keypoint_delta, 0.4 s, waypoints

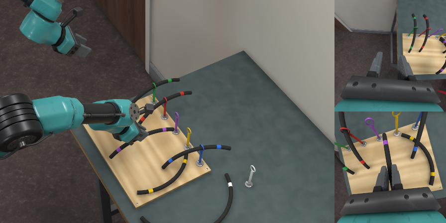R -39 1402 1063, 56 79 26, 42 0 -91, 11. L -237 1287 1327, 65 71 28, 39 0 -92, 38. Camera 2328, 2 77 64, 100 -3 0

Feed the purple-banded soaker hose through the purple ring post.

R494491511507490507501490529 L501499499500501501500500501
